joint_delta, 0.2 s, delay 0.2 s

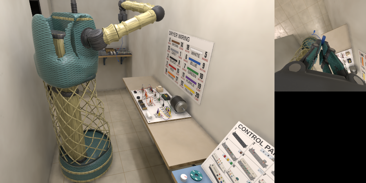R joints 113 31 92 111 113 95 68, 599 11 1366, 0 0 -100, 24 -97 0, 7. Torso joints 806. Base. Camera -780 -1264 1589, 71 54 -45, 62 -78 3

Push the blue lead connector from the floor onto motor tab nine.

R500499500500500500501499 B512499355
